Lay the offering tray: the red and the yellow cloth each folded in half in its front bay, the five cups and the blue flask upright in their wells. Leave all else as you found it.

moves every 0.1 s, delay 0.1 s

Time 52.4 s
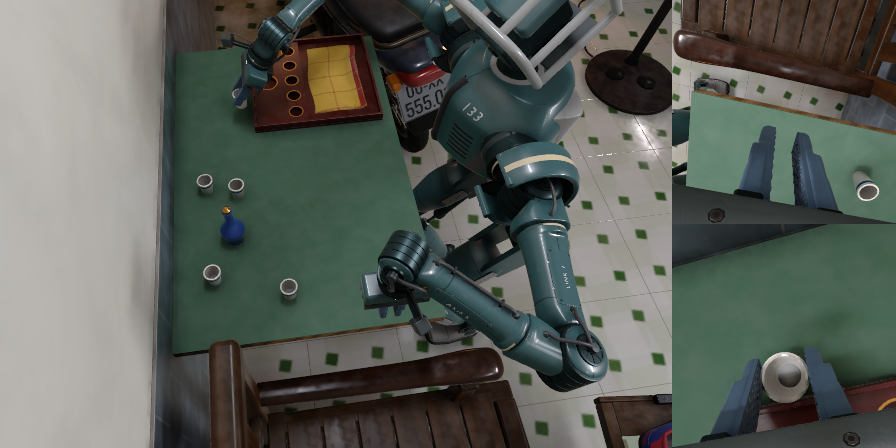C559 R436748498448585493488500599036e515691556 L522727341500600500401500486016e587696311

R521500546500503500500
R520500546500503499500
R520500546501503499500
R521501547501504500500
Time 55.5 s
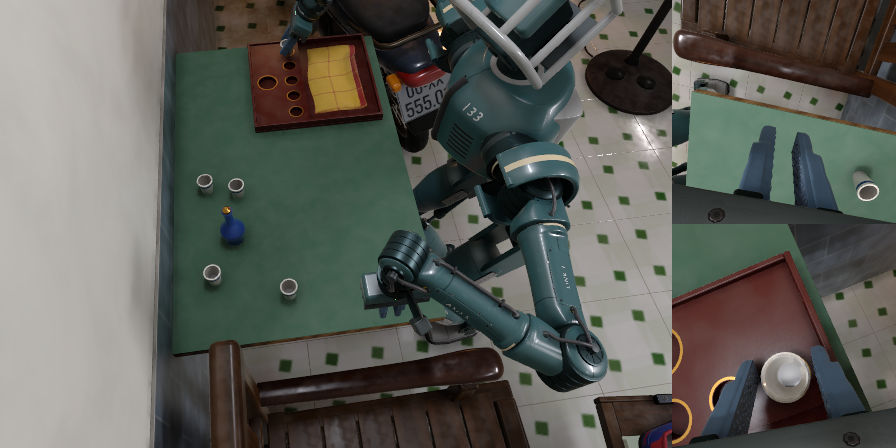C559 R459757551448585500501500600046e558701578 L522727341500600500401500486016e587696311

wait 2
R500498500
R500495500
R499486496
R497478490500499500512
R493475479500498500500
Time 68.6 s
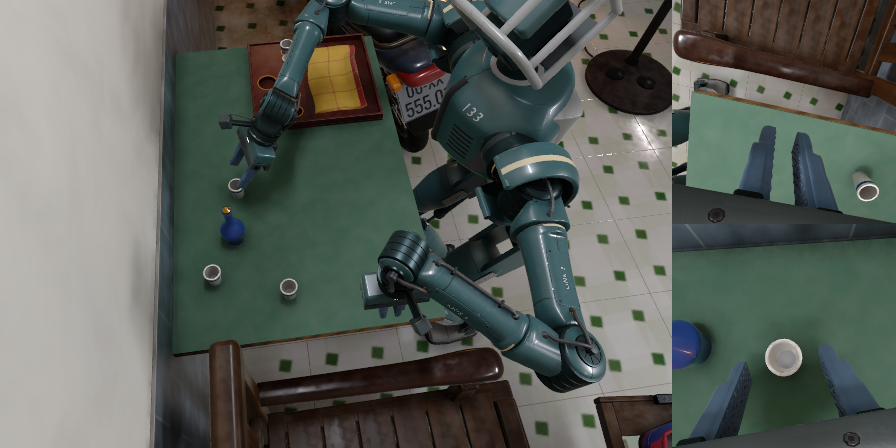C559 R441748431451585482465499594058e494690511 L522727341500600500401500486016e586697311

hold
R500500500
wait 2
R500500501
hold
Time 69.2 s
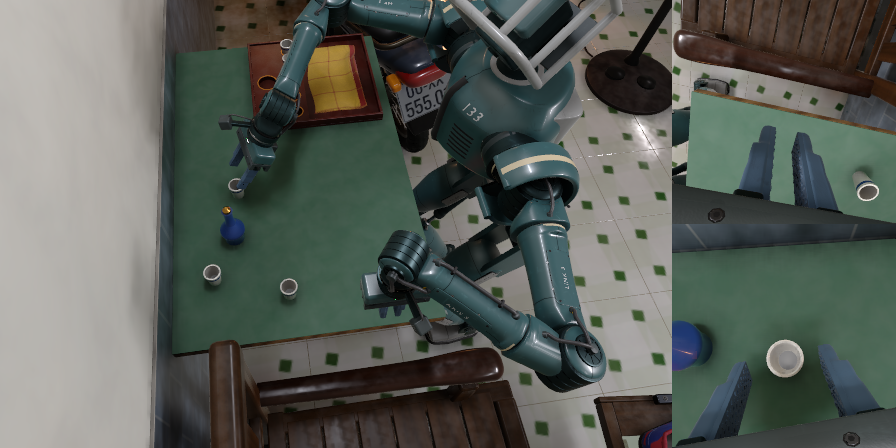C559 R441748431451585482465500594058e494690511 L522727341500600500401500486016e586697311

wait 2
R499502500
R498504500
R496511498
R494518497
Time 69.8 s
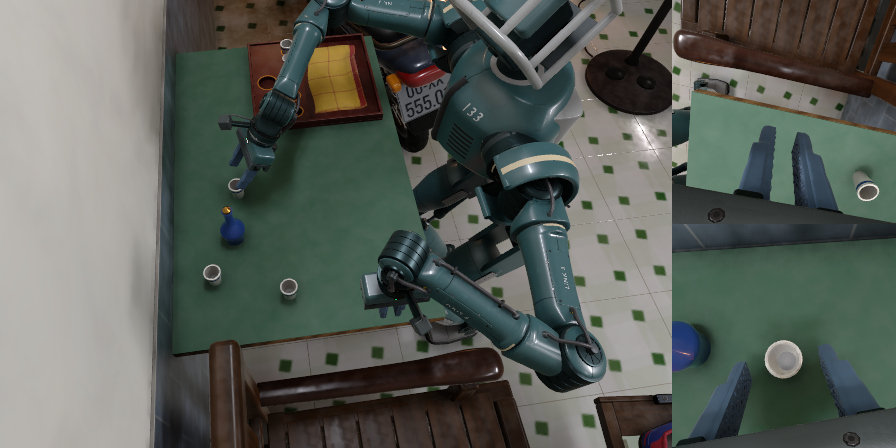C559 R440749431451585482465500594058e493691510 L522727341500600500401500486016e586697311

R493522496
R493520496
R495513498
R498506499
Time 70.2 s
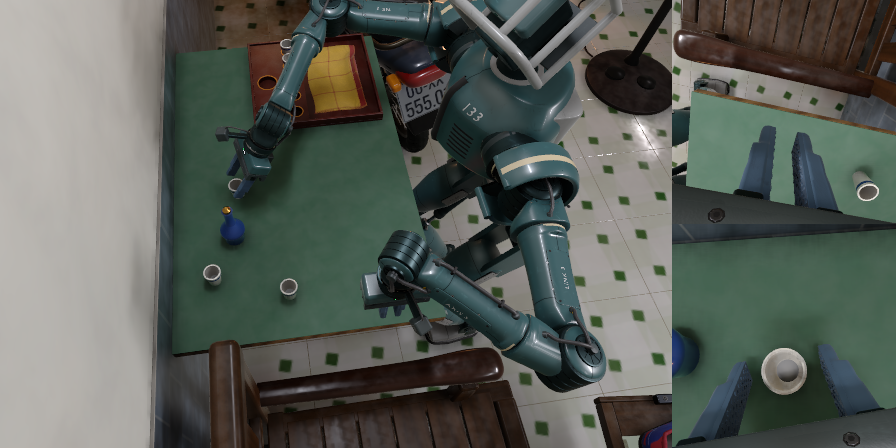C559 R437758429451585482465500594058e493696507 L522727341500600500401500486016e586697311

R500502499
R500501500
hold
hold
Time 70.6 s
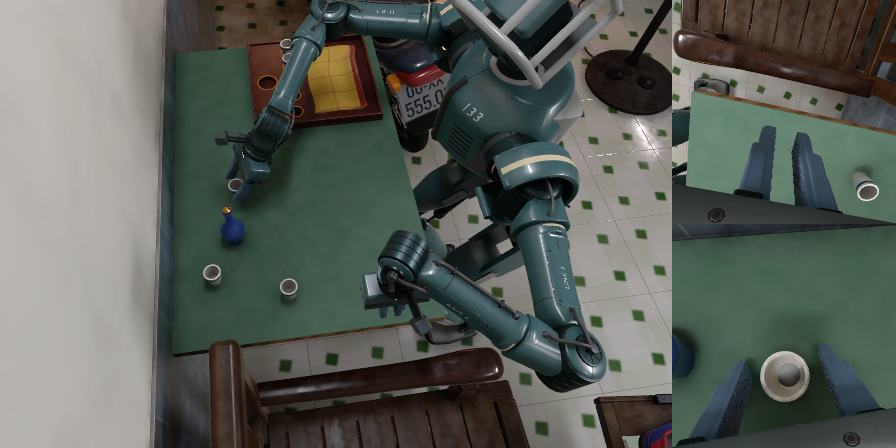C559 R437759429451585482465500594058e493696507 L522727341500600500401500486016e586697311

R500500500500499500460
R500500499500499500460
R500500499499500500460
R500500500500500500460
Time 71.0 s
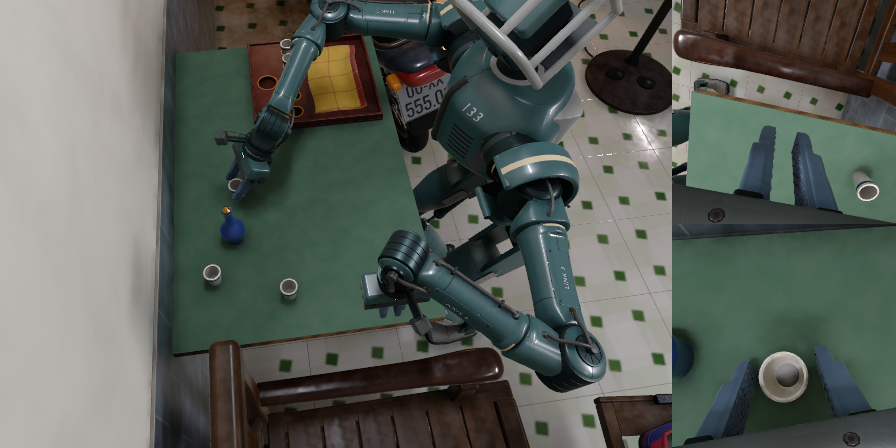C559 R437759429451585481464500593042e493696507 L522727341500600500401500486016e586697311

R500500501500500500463
R500500500
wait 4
R500500499
hold
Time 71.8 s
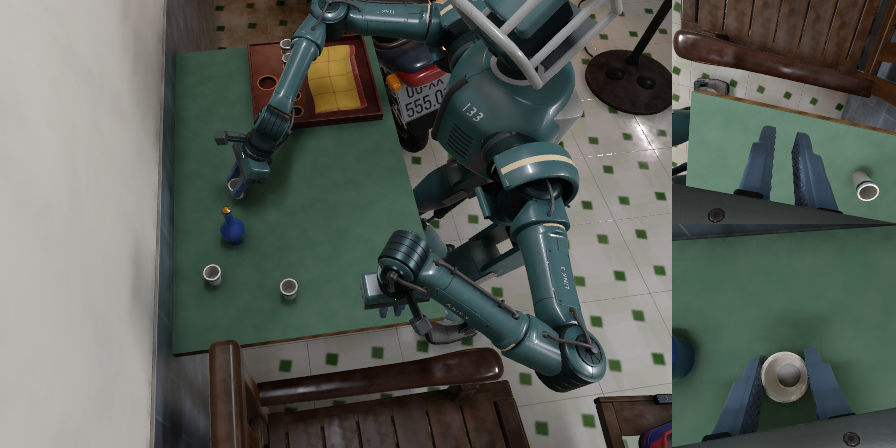C559 R437759429451585481464500593034e493696507 L522727341500600500401500486016e586697311

hold
hold
R500498500
R500495501
R501487504e501488504
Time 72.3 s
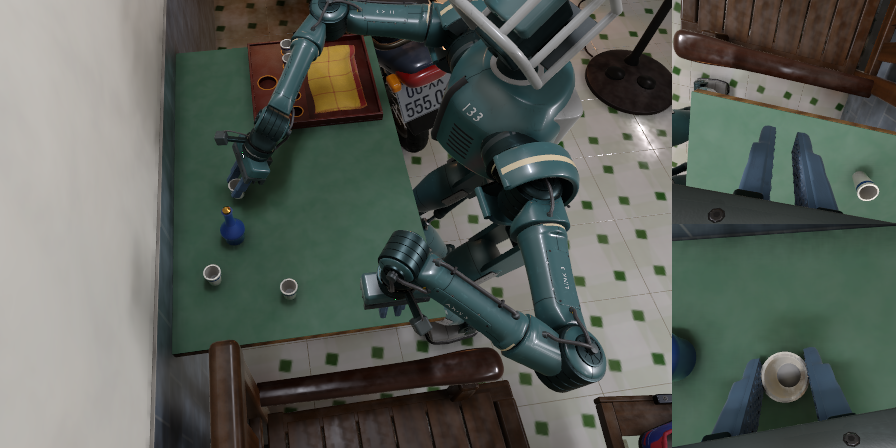C559 R437758429451585481464500593034e493696507 L522727341500600500401500486016e586697311

R503480508500501500500e502485509
R506478520500502500500
R509481533500502499500
R512486542500503499500
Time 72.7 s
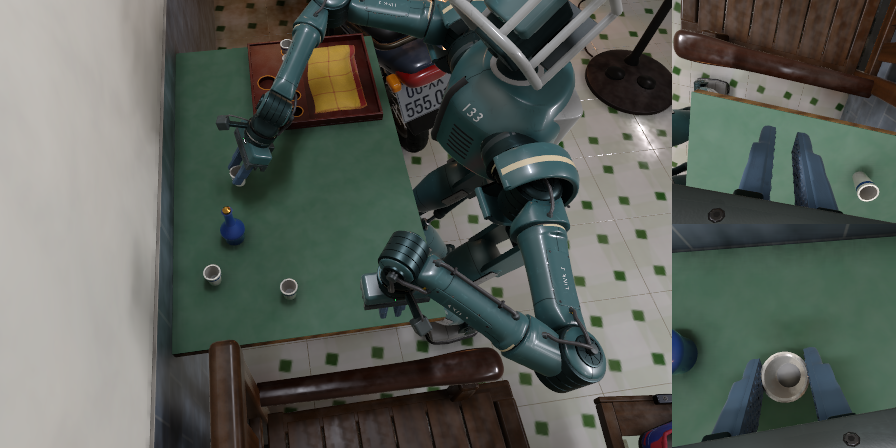C559 R440749437451585482466500594034e494690516 L522727341500600500401500486016e586697311

R514492547500503500500
R514497549500503500500
R514499549500504499500
R514501550501504499500e521498542
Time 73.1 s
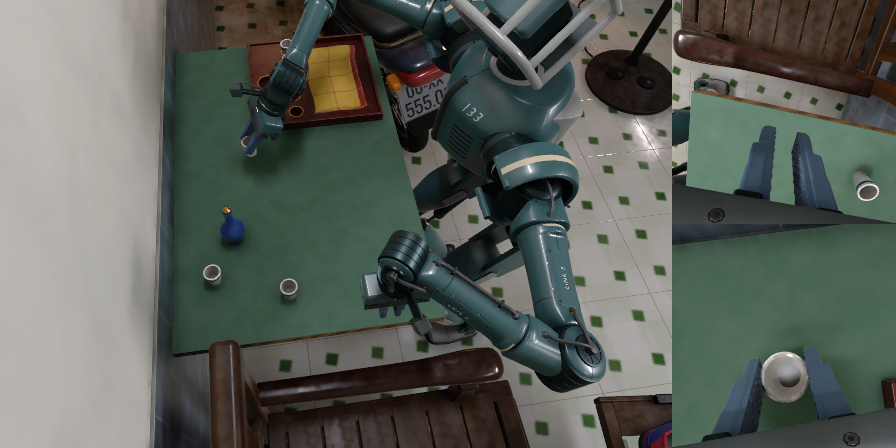C559 R445747458450585484471501596034e501689536 L522727341500600500401500486016e586697311

R515501550501503500500e524497540
R514500549500503500500
R514500550500503499500
R514501550500504499500
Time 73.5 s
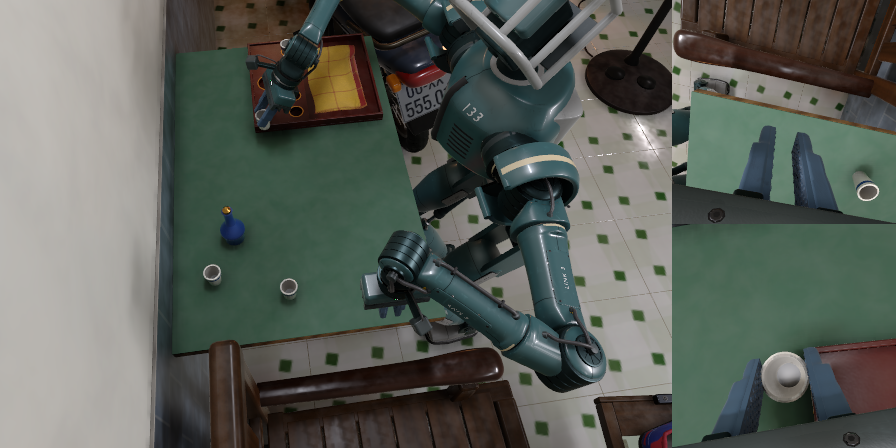C559 R452747479449585487475500597034e513689553 L522727341500600500401500486016e586697311

R515501549500504500500
R515501549500503500500
R514501549500503500500
R514503549500504499500
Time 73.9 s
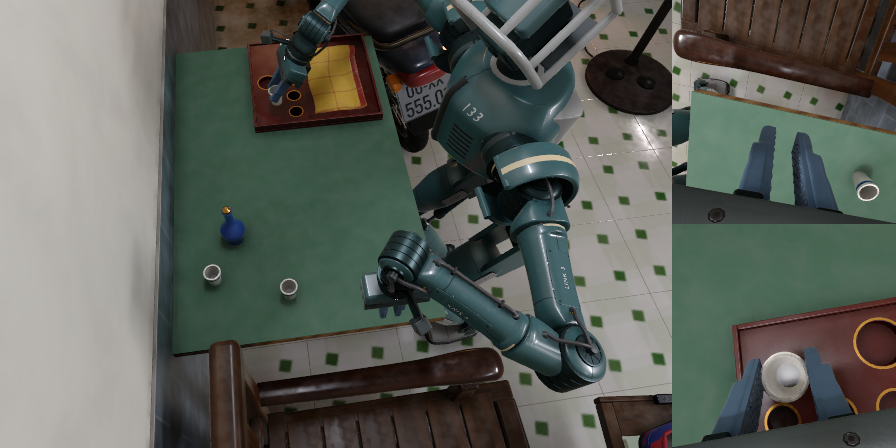C559 R458747501449585489480500598034e530694568 L522727341500600500401500486016e586697311

R514505548
R512507542501503500500
R510508535500503500500
R506506522
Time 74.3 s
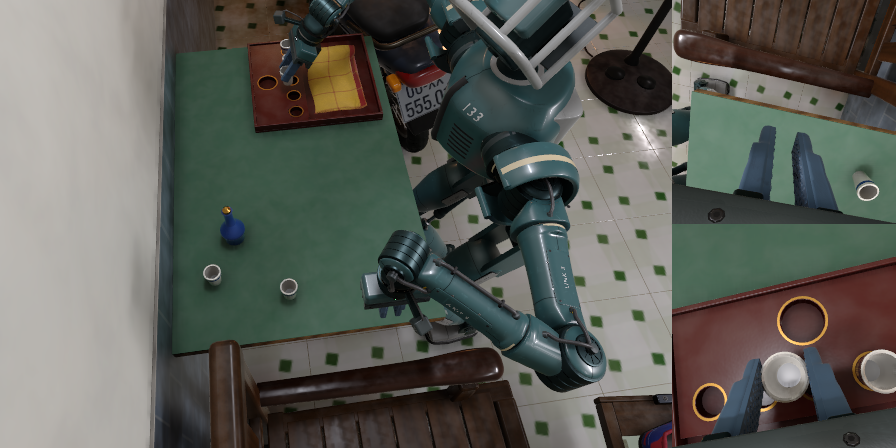C559 R463750519448585492485500599034e546698576 L522727341500600500401500486016e586697311

R503503511
hold
hold
hold
R500501500
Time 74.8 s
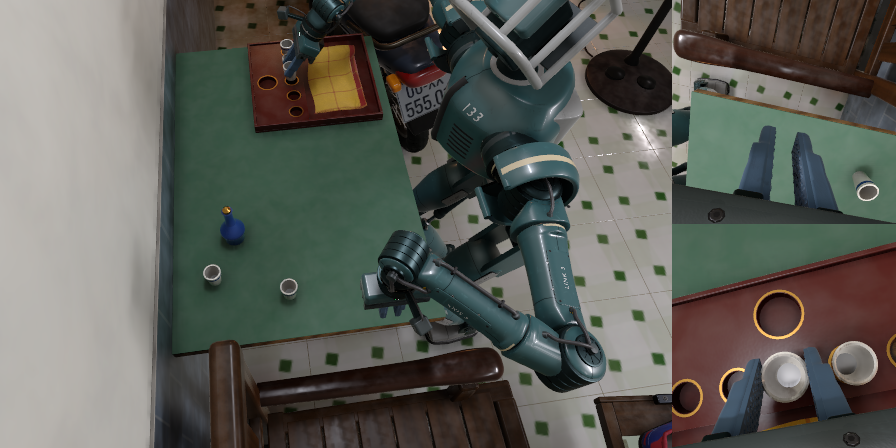C559 R464751522448585492485500599034e548699576 L522727341500600500401500486016e586697311

R501503500
R501507500
R501510500
R500511500
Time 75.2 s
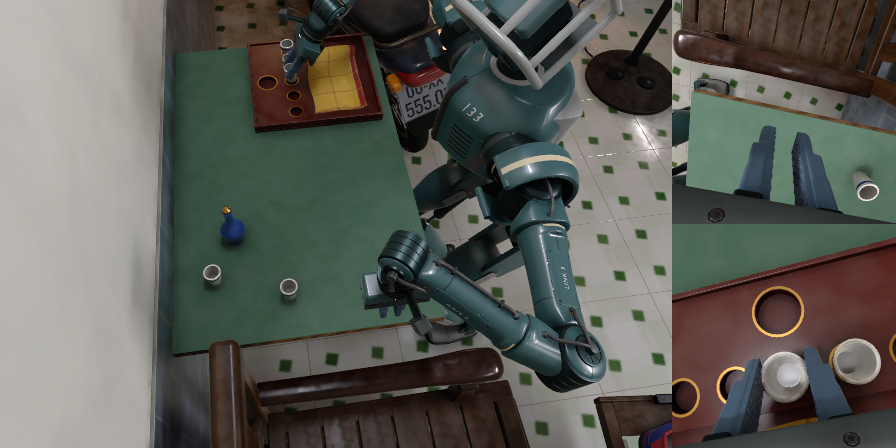C559 R464753522449585492485500599034e548699576 L522727341500600500401500486016e586697311

R500511500
R500508500
R500504500
hold
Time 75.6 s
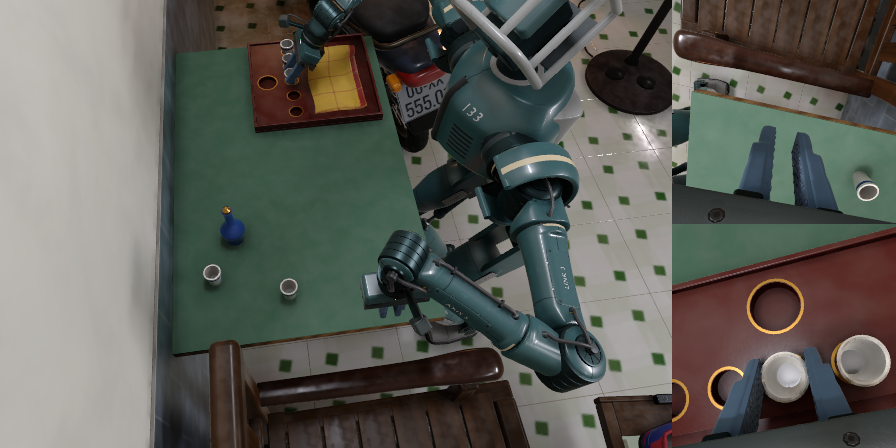C559 R464757522448585492485500599034e548699576 L522727341500600500401500486016e586697311

hold
R500501500500500500512
hold
hold
hold
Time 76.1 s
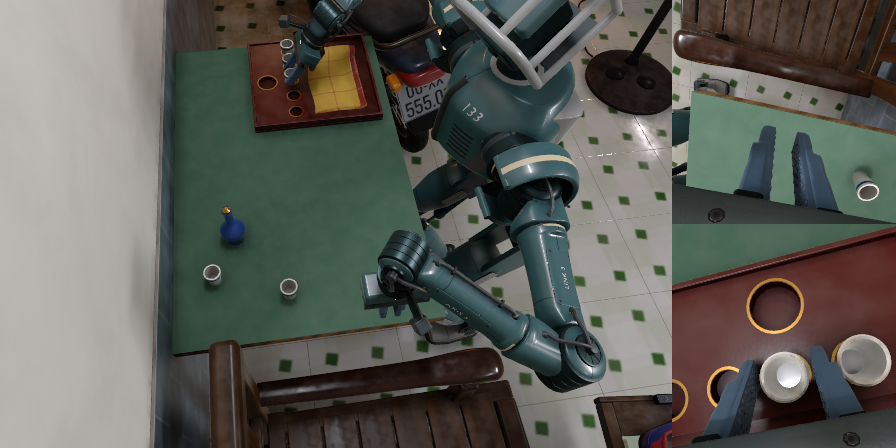C559 R464757522448585492485500599046e548700576 L522727341500600500401500486016e586697311

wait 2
R500498500
R500495499
R501487496
R501479490500499500512
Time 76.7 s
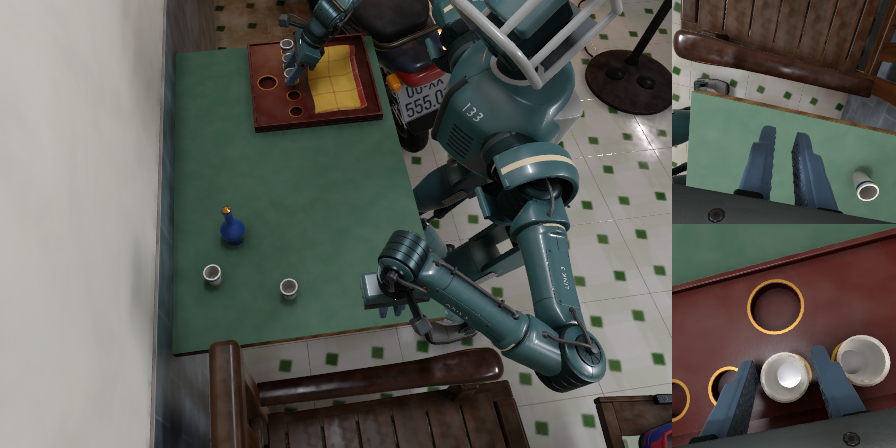C559 R464755521448585492485500599046e548699576 L522727341500600500401500486016e586697311

R501475478500498500500
R502477466500497501500e479488492 Le500501500
R502479456500496501500
R503482452500496501500
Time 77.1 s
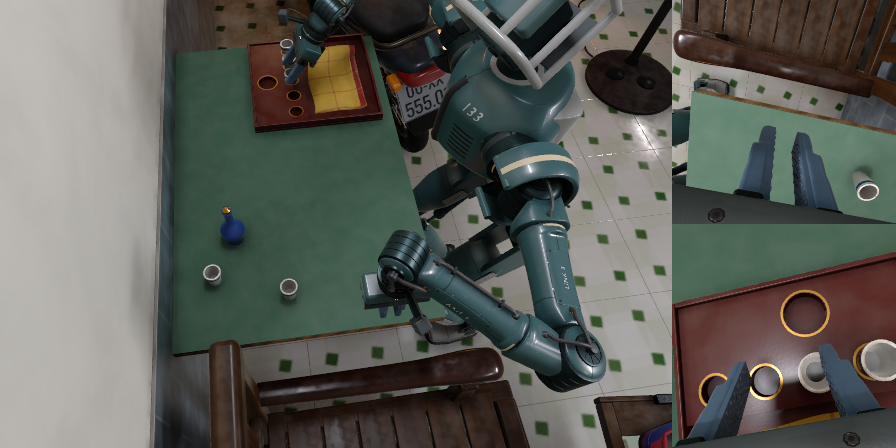C559 R465745510448585490482500598058e540695573 L522727341500600500401500486016e586697311

R504488449500495501500
R503493448499495501500
R503497447499495501500e462486472
R503498447499495501500e463484468
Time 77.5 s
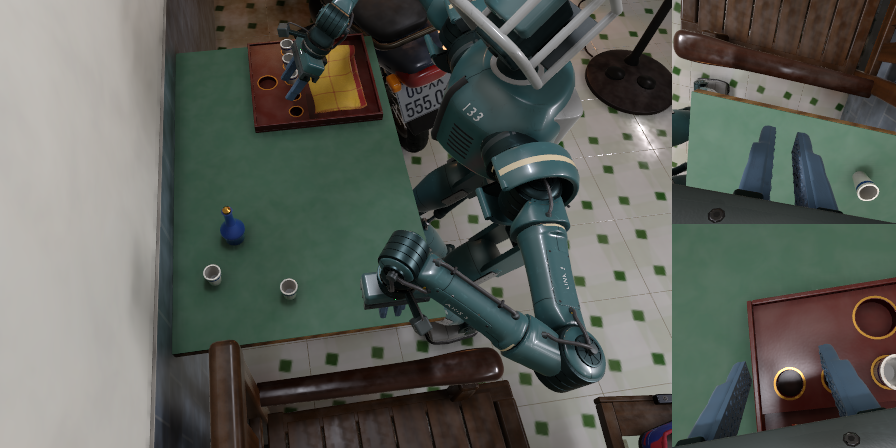C559 R467741488448584486475501597058e524689563 L522727341500600500401500486016e586697311

R503499446500495501500
R504500447500495501500
R504500447499495501500
R503500447499495501500
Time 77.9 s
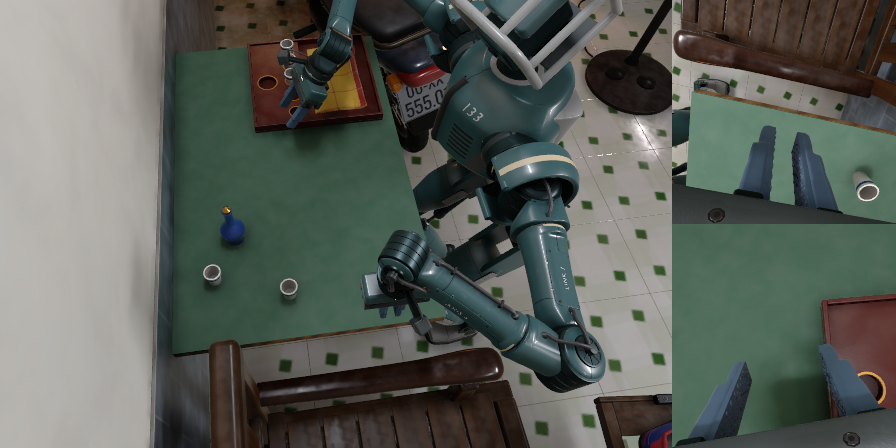C559 R468741465448583482468500595058e508685547 L522727341500600500401500486016e586697311

R503500447499495501500e475493454
R504500447499495501500 Le502498501
R504499447500495501500
R504499447500495501500
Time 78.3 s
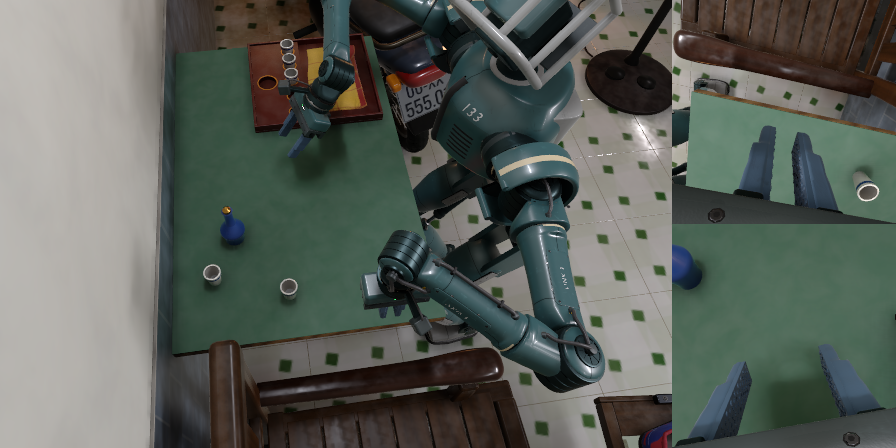C559 R470741445448583478462501593058e500683532 L522727341500600500401500486016e586697311

R504500447499495501500
R504500447499495501500
R503500447499495502500
R504500447499495502500e499499451
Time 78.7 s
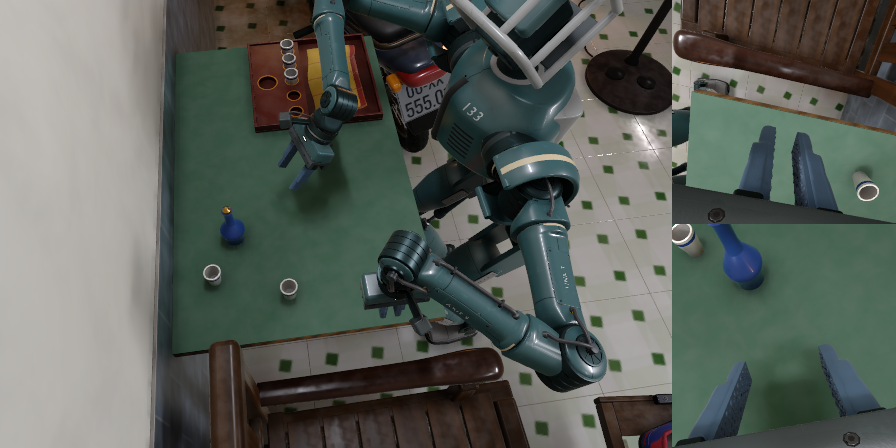C559 R471741422449582474456500590058e495683511 L522727341500600500401500486016e586697311

R504499447499495501500e502500452
R504499446499495501500
R504502447499495501500
R503506448500495501500
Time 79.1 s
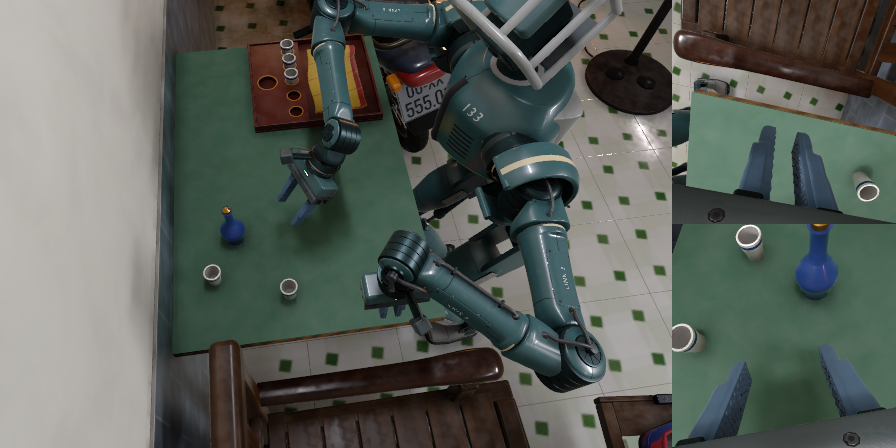C559 R473741396450581469448500586058e496685485 L522727341500600500401500486016e586697311

R503510450500495501500
R504513450499495501500
R503513456499496502500
R502511464499497502500
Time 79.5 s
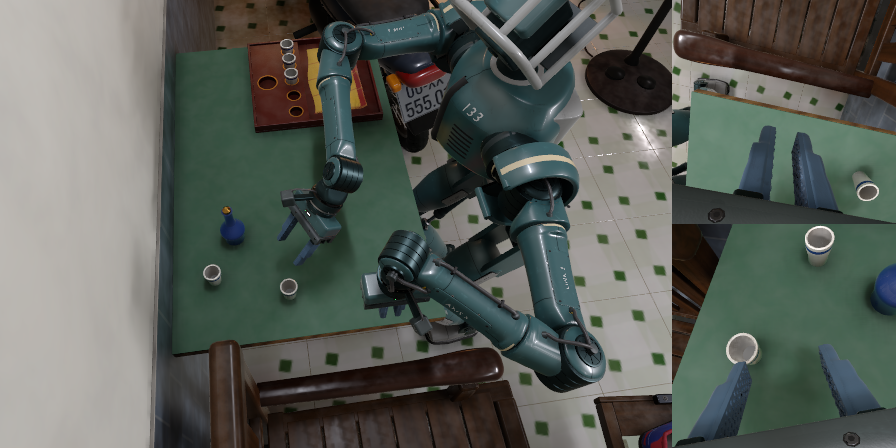C559 R475745374451581466443500582058e502692466 L522727341500600500401500486016e586697311

R501507478499498501500
R500504490
R499502497500499500500
hold
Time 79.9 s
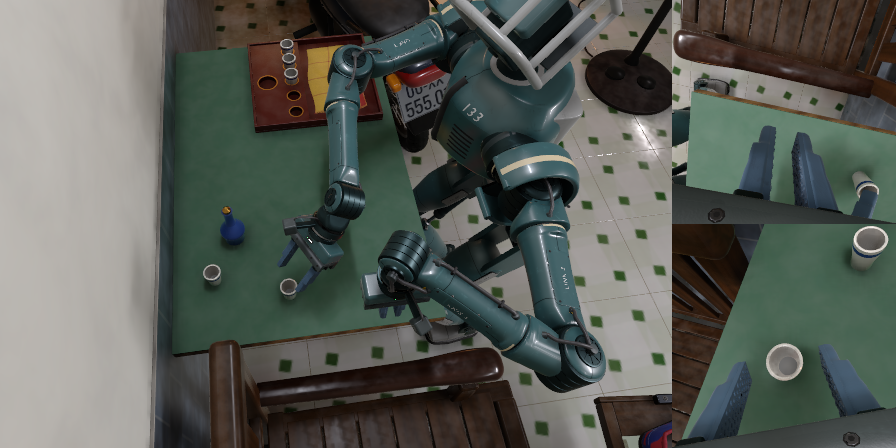C559 R476748366451580464441500581058e504694461 L522727341500600500401500486016e586697311

hold
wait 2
R499501500
R498504499
R497511497
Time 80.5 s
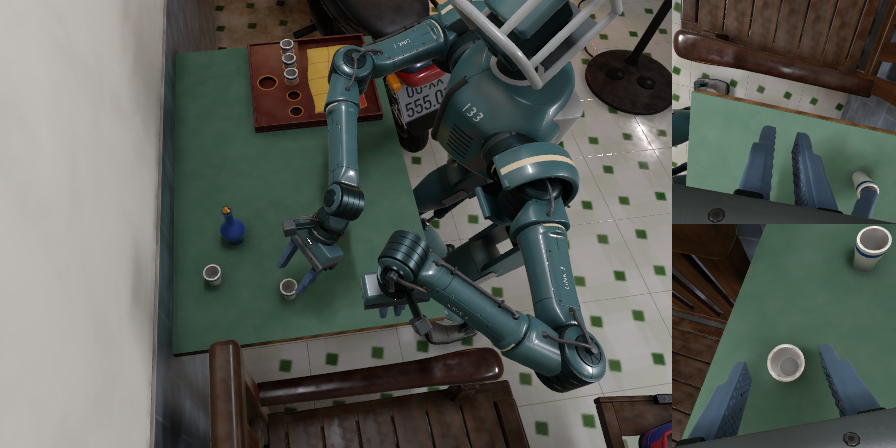C559 R475748366452580464440500580058e505695460 L522727341500600500401500486016e586697311

R495517495
R494520495
R495520495
R496514497
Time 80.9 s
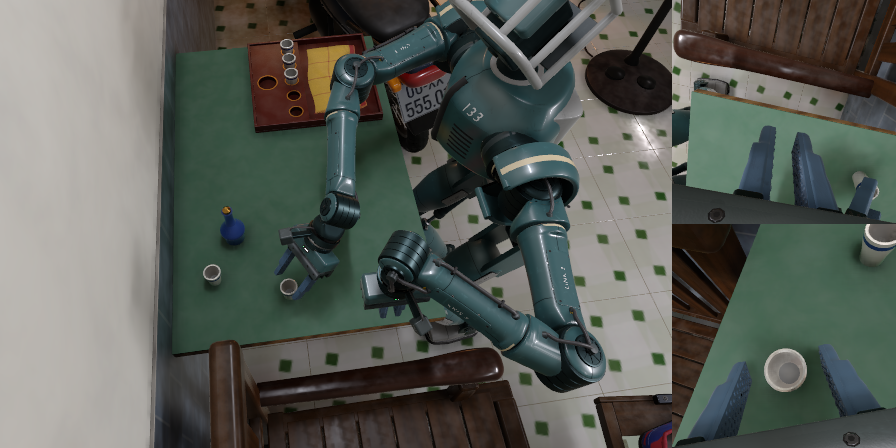C559 R473756364452580464440500580058e506700457 L522727341500600500401500486016e586697311

R497507498
hold
hold
hold
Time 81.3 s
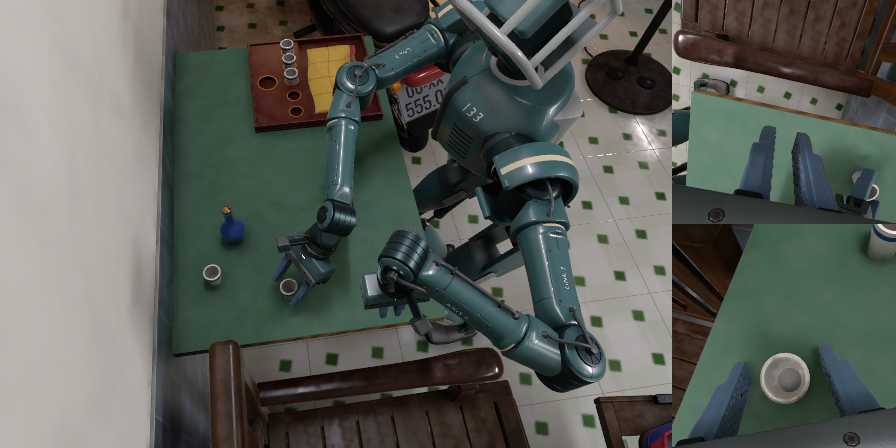C559 R472759363452580464440500580058e507701457 L522727341500600500401500486016e586697311

R500500501500500500460
R500500501500500500460
R500500500500500500460
R500500500500500500460
R500500500500500500462
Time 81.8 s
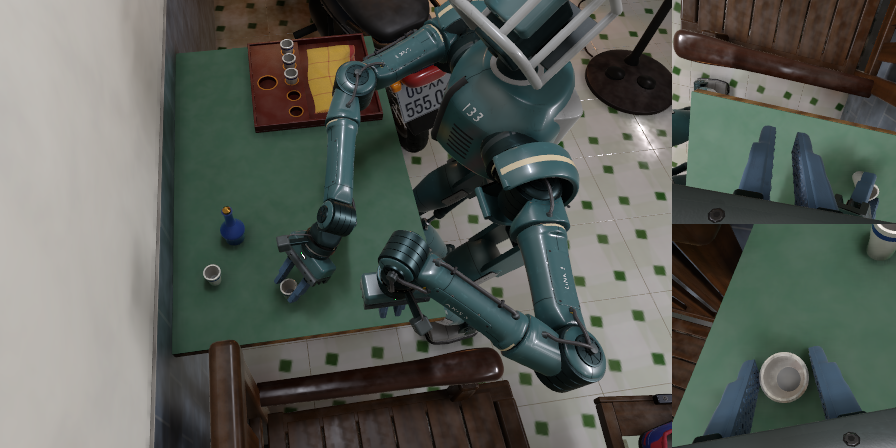C559 R472758363452580464440500580037e507701457 L522727341500600500401500486016e586697311

R500500500
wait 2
R500498500
R501495500
R500487503
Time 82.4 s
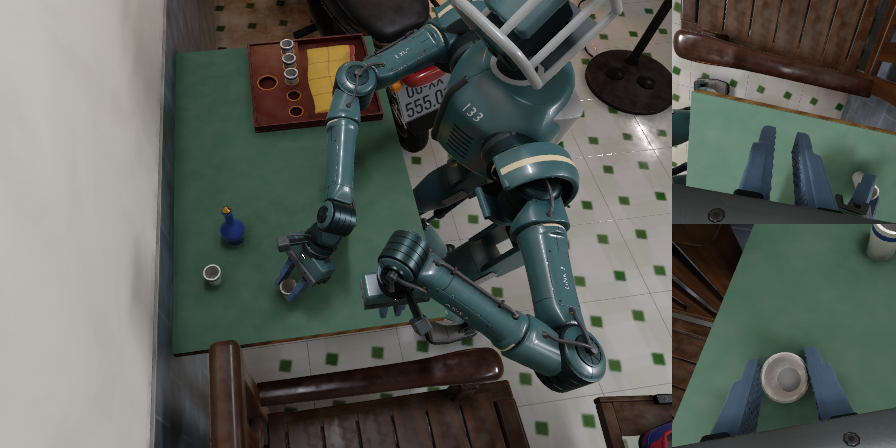C559 R472758363452580464440500580036e507701457 L522727341500600500401500486016e586697311

R500481509500501500500
R499480523500502500500e486487523
R498483536500503500500e481488534 Le501498501
R497487545500504500500
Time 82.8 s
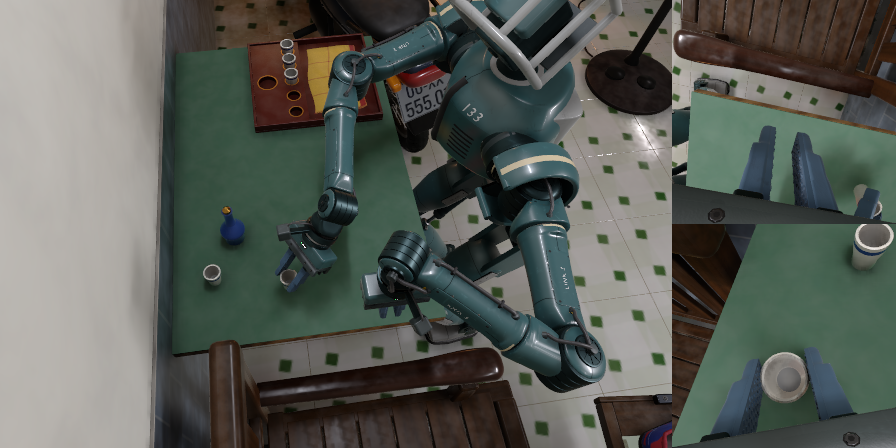C559 R472751370451580465442500581036e501695466 L523727341500600500401500486016e586697311

R497491550500504500500
R497496552500504500500
R497498553500505499500
R498499554500505499500
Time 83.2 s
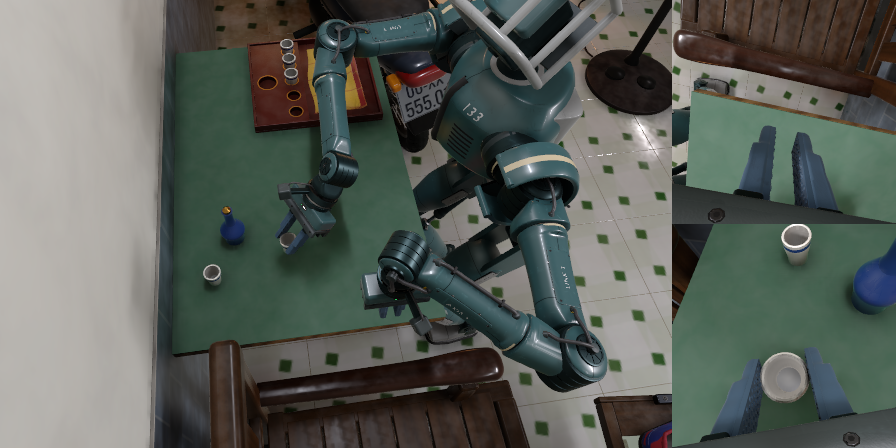C559 R471747391448579467447500585036e494691486 L522727341500600500401500486016e587697311

R498500553501505500500e495492545
R497501553501505500500
R497501553500504500500
R497501554500504499500
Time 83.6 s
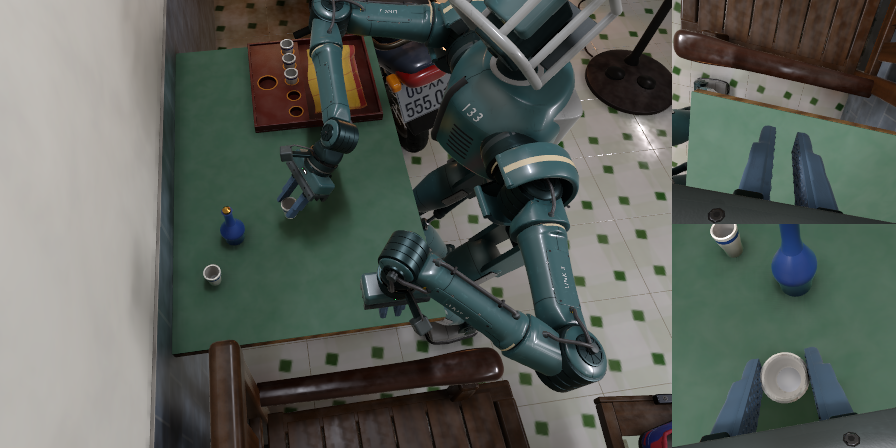C559 R470747414446579471453500588036e493689506 L522727341500600500401500486016e587697311

R498501554501505499500e507496547
R498501552501505500500e510495546
R498501552500504500500
R498500553500504500500
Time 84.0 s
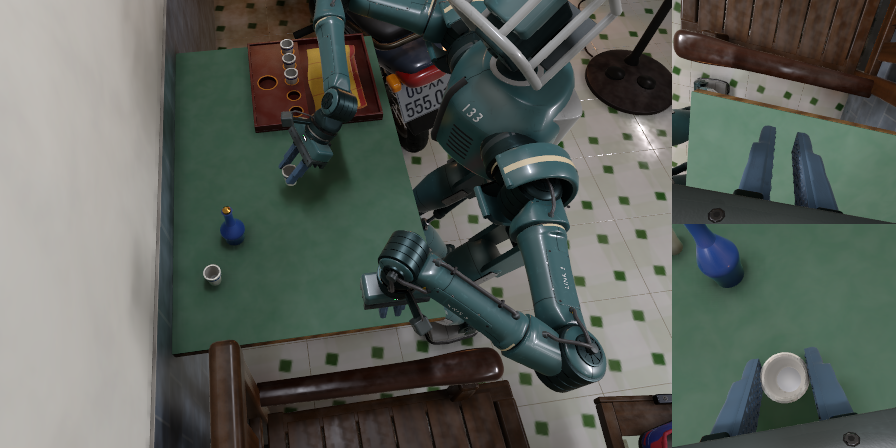C559 R469747437445579475458500591036e498688527 L522727341500600500401500486016e586697311

R498500553500505500500
R498501552501505500500e524500546
R497501552501504499500e528501545
R498500552500504499500e532503543
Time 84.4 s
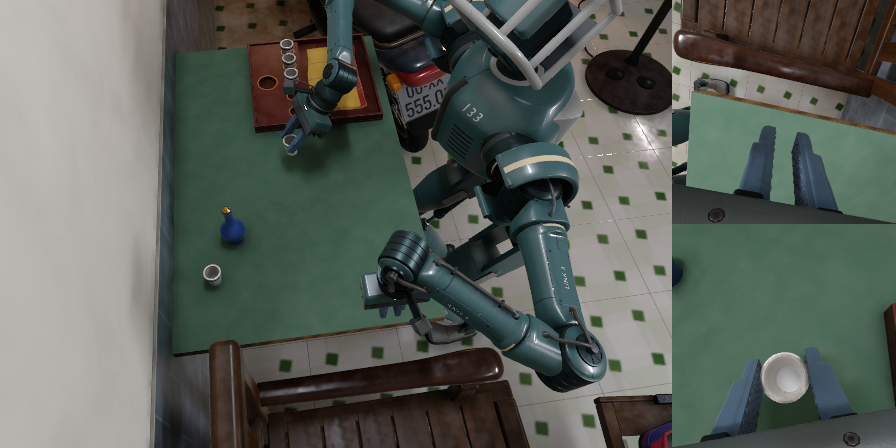C559 R468747459443579478464500593036e508690548 L522727341500600500401500486016e587697311

R498500553500505500500e536504542
R498501552500505500500
R498503552500504500500
R498505552500504500500
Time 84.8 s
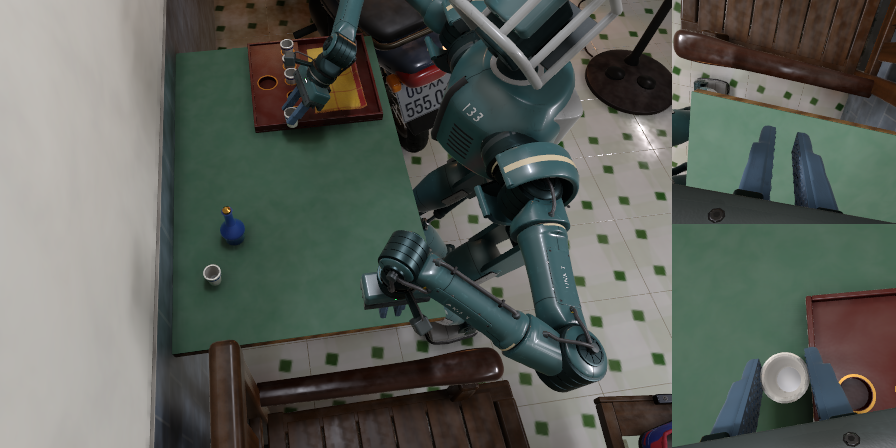C559 R467747482442579482471500596036e525693565 L522727341500600500401500486016e587697311

R499507551500504500500
R498507545501504500500
R498506537501504500500
R499504523
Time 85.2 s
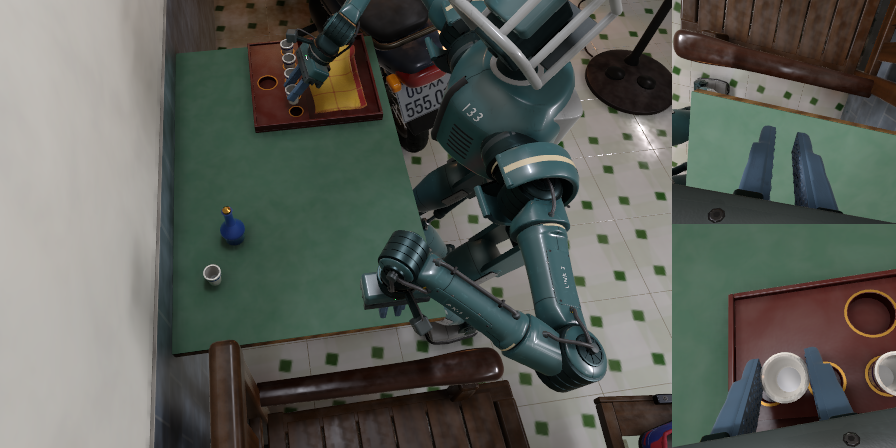C559 R467750501441579485475500597036e538697573 L522727341500600500401500486016e587697311

R500501511
R500500504
hold
hold
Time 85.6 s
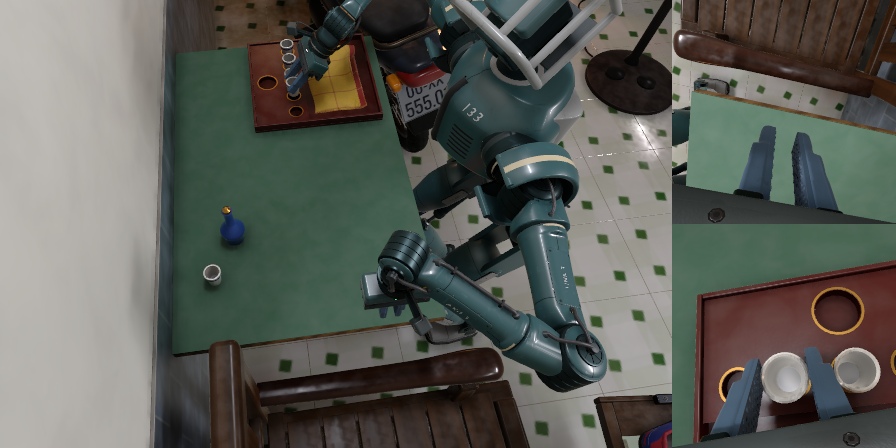C559 R466751507441579486477500597036e544698575 L522727341500600500401500486016e587697311

hold
R499501500
R499503500
R500506500
R500510499
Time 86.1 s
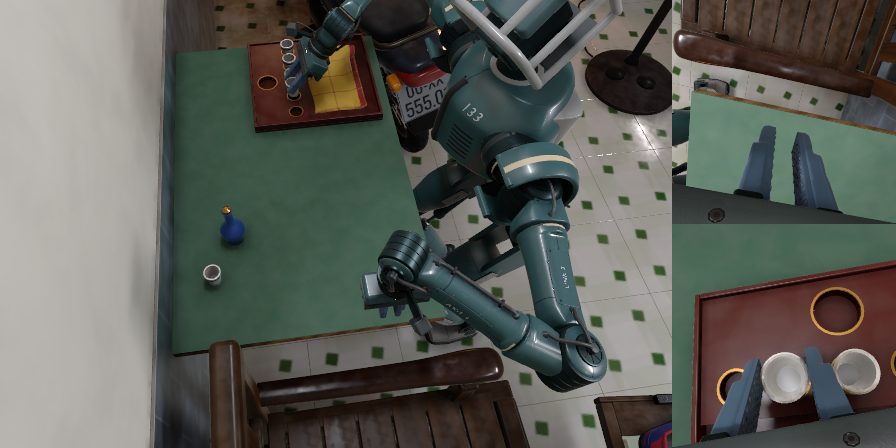C559 R466752507441579487477499597036e543698575 L522727341500600500401500486016e587697311

R500512499
R500511500
R500507500
R500504500
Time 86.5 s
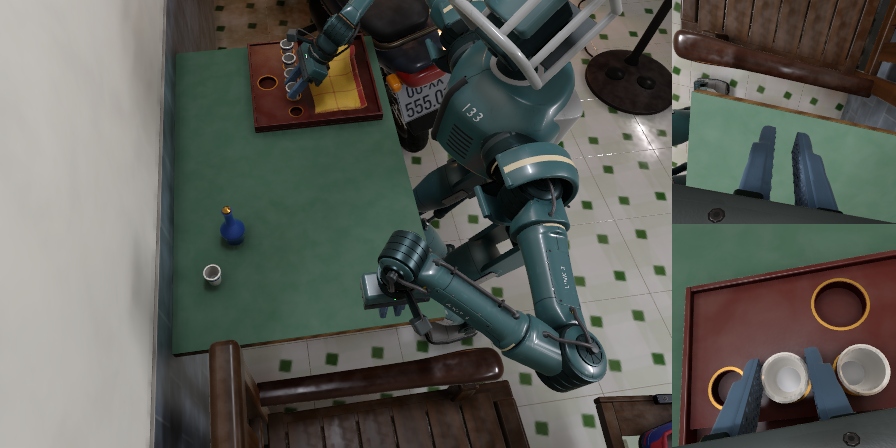C559 R466756507441579487477500597036e542699574 L522727341500600500401500486016e587697311

hold
hold
R500501500499500499510
hold
R500501500500500500500
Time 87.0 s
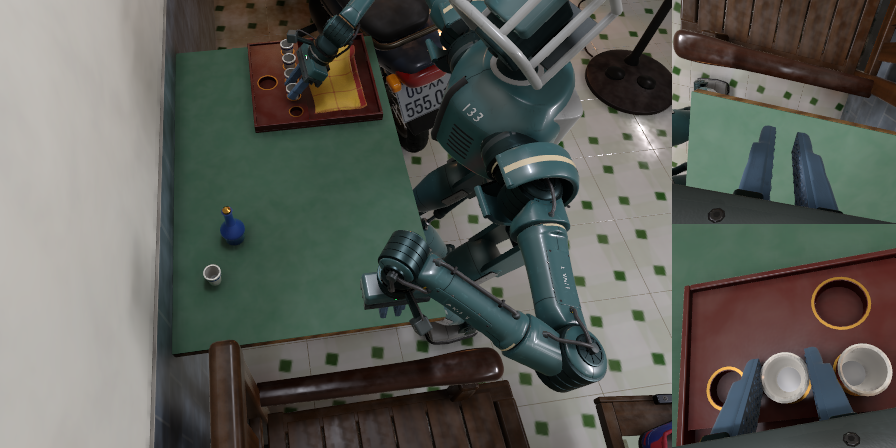C559 R466757507441580486477500597042e542699574 L522727341500600500401500486016e587697311

hold
hold
hold
R500498500 L499500501500501500540
R500494500 L496501501499502500540
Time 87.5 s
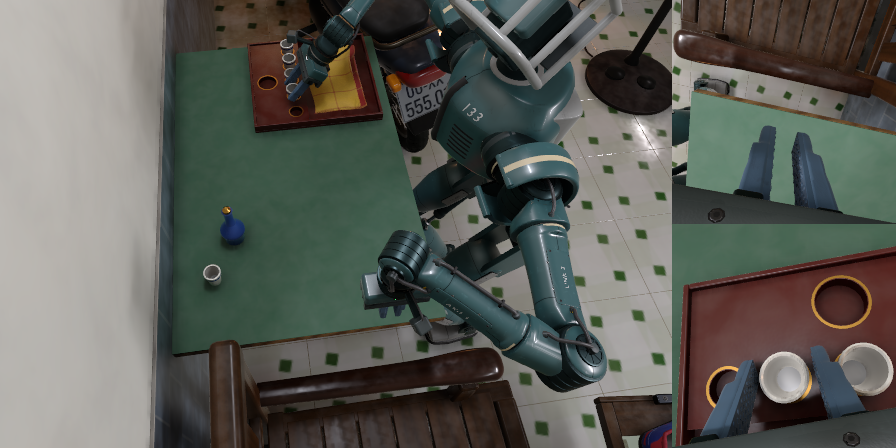C559 R466757507441579486477500597046e542699574 L522727341500600500401500486016e587697311

R501485500 L489503503498506501537
R502477503 L482505506497510503500
R507473510500500499500 L476506509497513503500
R513473519500500498500 L472507510496515504500
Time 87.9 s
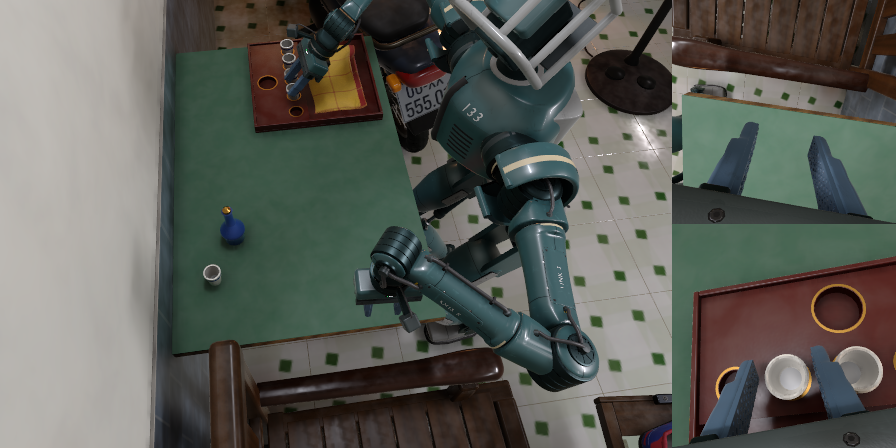C559 R467749508441579486477500597046e546699576 L517729343497600497400497497052e580696311

R519476528500499497500 L470507510495516504500
R524480535500499497500 L470507510495516504500
R526483538501499497500e548516506 L470507510496516504500
R527483539501499497500e545519502 L470507510496516504500
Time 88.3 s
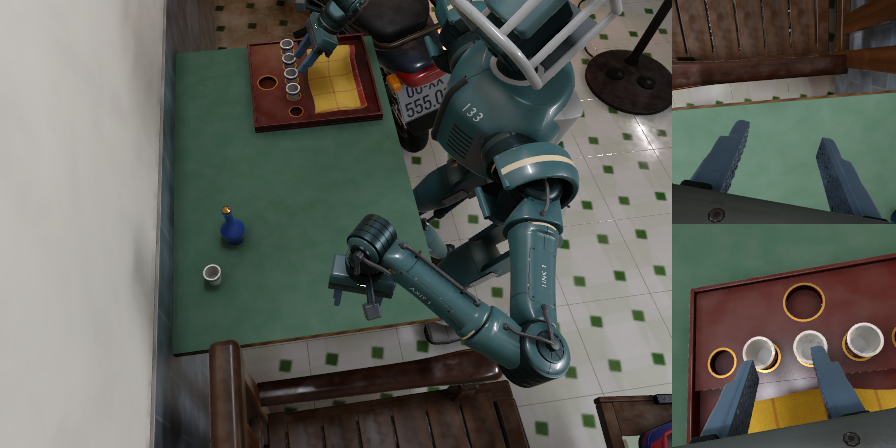C559 R476739521444582486477500597046e564703579 L504732348490599492402492521058e569696313

R527483539500499497500e540520498 L470508510495516504500
R526484539500499497500 L470508511495516505500e479498507
R523485534501499497500 L470507511495516505500
R519487529501500497500 L470506510495516504500
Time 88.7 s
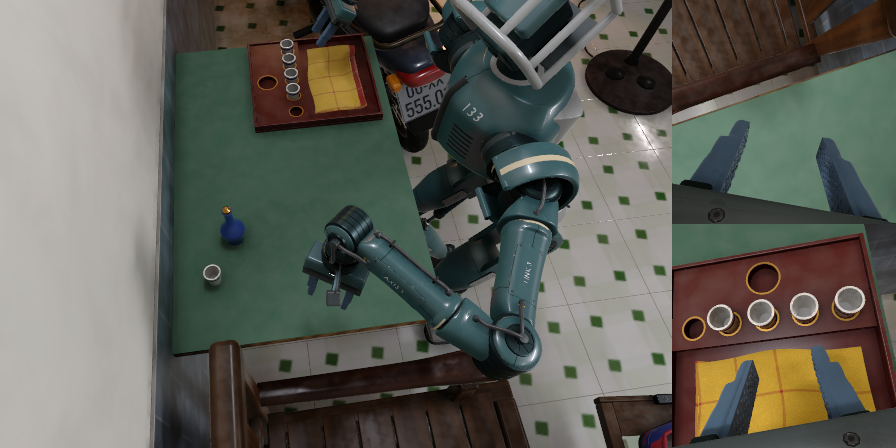C559 R487732538447584486475501597046e580711578 L491735352482598488411489544058e560695316

R512492518 L470507510496516504500
R505497509 L470507511496516504500
R501499503 L470507511496516504500
L470507511495516504500
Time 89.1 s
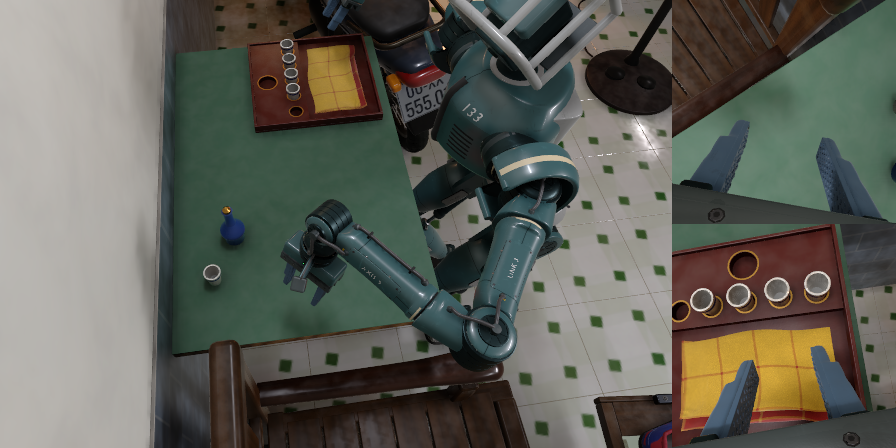C559 R491729544449585487475500597046e584712577 L478738357473596487425488565058e551696320

R500500500 L470507511495516504500
L470507511495517504500
L470507511496517505500
L471507511496516505500
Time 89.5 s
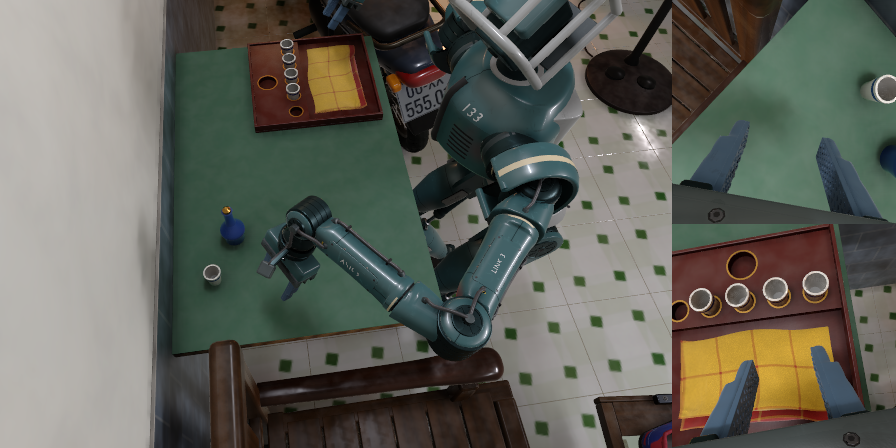C559 R491729545449585487475500597046e584712577 L465741362465593488444489582058e543698324

L471507512496516504500
L470507513495516504500
L470507512495516504500e484500513
L470507512496516504500
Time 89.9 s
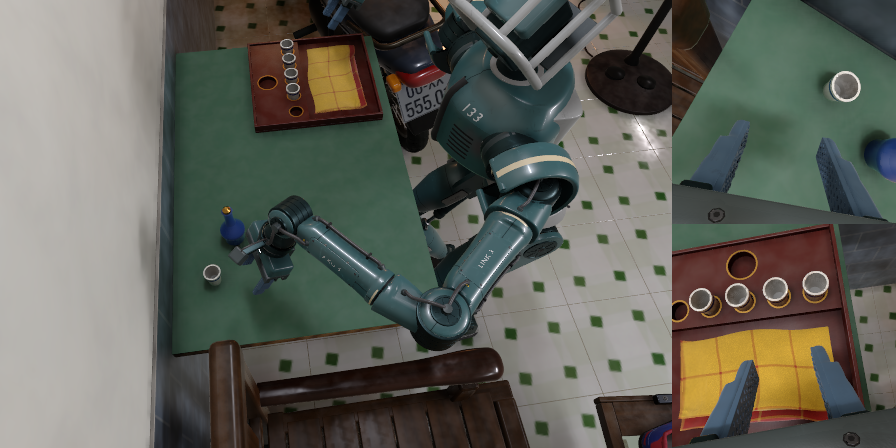C559 R491729545449585487475500597046e584712577 L452744367457590492466493594058e536699329

L470506511496516504500
L472508511496516504500
L475506510496514504500
L479505509497511504500
